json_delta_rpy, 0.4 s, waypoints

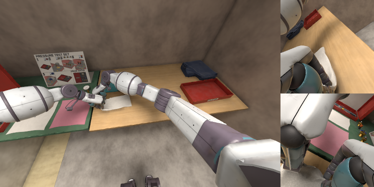R 678 264 25, -9 -1 -100, -2 100 -1, 0, tips 22 46 152, 25 68 153, 9 56 79. L 585 248 56, 10 -2 -99, -12 99 -3, 0, tips 22 -44 154, 25 -65 155, 9 -56 78. Base. Camera 154 -9 699, 64 -7 -77, -12 -99 0

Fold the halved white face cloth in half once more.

{"right": {"position": {"x": 0.7, "y": -3.3, "z": 16.8}, "rotation": {"roll": 2.4, "pitch": -0.3, "yaw": 0.0}, "thumb": {"thumb_x": 0.0, "thumb_y": 10.0, "thumb_z": -3.0}, "index": {"index_x": 1.3, "index_y": -9.1, "index_z": -3.1}, "middle": {"middle_x": 0.0, "middle_y": 0.1, "middle_z": -0.1}}, "left": {"position": {"x": 0.3, "y": 0.3, "z": 0.3}, "thumb": {"thumb_x": 1.1, "thumb_y": -18.2, "thumb_z": -5.7}, "index": {"index_x": 2.5, "index_y": 16.8, "index_z": -6.0}, "middle": {"middle_x": 0.0, "middle_y": 0.0, "middle_z": -0.1}}, "base": {"forward": 0.1, "left": 0.0, "turn_left": 0.0}}
